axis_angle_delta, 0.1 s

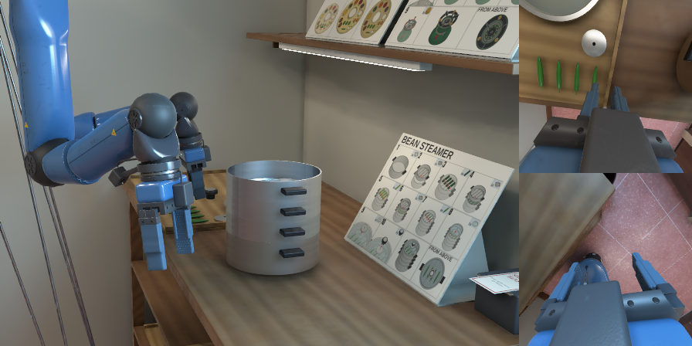R 251 -515 171, 9 -15 -98, -60 -80 7, 94. L 449 121 99, 16 -1 -99, -1 -100 0, 26. Base. Camera 39 -1585 559, 31 92 -23, 95 -32 1

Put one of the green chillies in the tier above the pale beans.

right position: 0.0 0.0 0.0
left position: -0.2 2.3 -2.8; rotation: 0.19 -0.38 0.91 1.7
base: 0.0 0.0 0.0
